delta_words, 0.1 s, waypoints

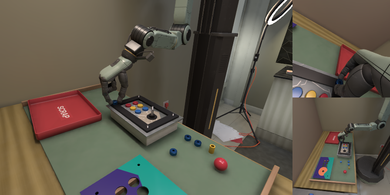R -117 273 580, 0 100 1, -91 1 -41, 6, tips 20 39 148, 21 73 150, 8 54 76, -14 51 67. Base. Camera 1166, 1 41 91, 100 -3 0

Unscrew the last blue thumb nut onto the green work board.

R away 1 tipnear 1 ccw 13 close 6t500515495i503483495m500500500r500500500 B500500500
